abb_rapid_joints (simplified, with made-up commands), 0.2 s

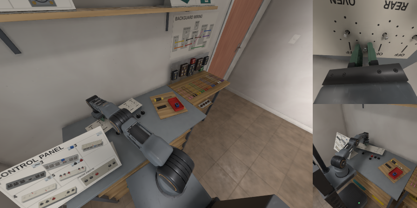R joints -18 75 33 0 72 167, 672 201 73, 1 1 -100, -52 86 0, 17. Torso joints 580. Base. Camera 8 122 750, 59 -39 -71, -54 -84 0
MoveAbsJ [-18.1,75.1,32.7,0.3,71.6,167.0], v10, fine, tool0;
g_MoveTo 17.0;
Set_torso [580.0];
Set_base [0.0,0.0,0.0];

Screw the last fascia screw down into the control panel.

MoveAbsJ [-18.1,75.4,32.1,0.5,72.1,141.9], v20, fine, tool0;
